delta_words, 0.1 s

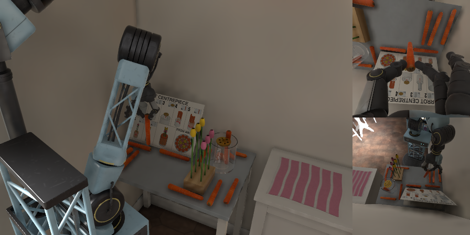R -138 784 1335, 4 99 12, -93 0 37, 18, tips 0 -23 175, 30 95 176, 0 19 178, -30 94 176. Base. Camera 1806, 1 51 86, 100 -2 0

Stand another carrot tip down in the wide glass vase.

R right 52 up 36 near 2 tipaway 1 ccw 5 close 15t500506498i500500500m500491497r500501500 B500500500
